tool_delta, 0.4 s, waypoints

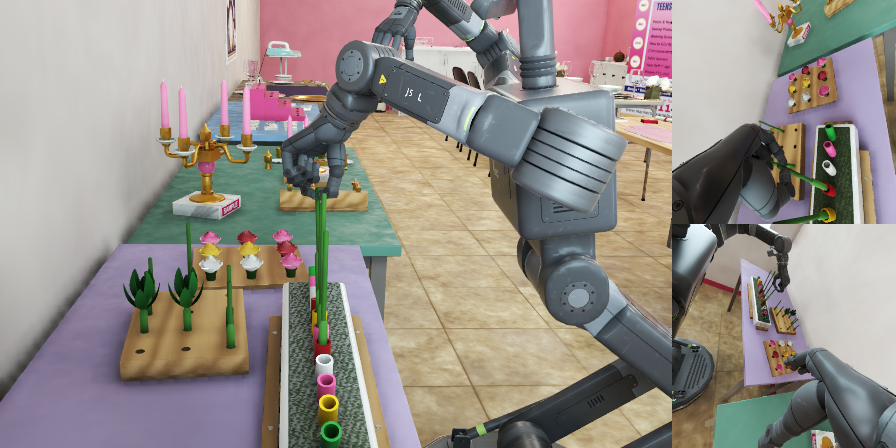R 147 104 1584, 0 100 0, -53 0 -85, 96, tips 15 -12 123, 21 106 124, 4 106 125, -13 107 122, -28 104 102. L -25 266 980, -5 99 -16, 69 -8 -72, 0, tips 18 -35 106, 19 -53 107, 7 -44 65, -10 -42 58, -22 -41 52. Base. Camera 501, 1 29 96, 100 -3 0

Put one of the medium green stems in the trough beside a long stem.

R500500500 L498500505500500500501t500497499i501503498m500500500r500500500l501500500 B500500500
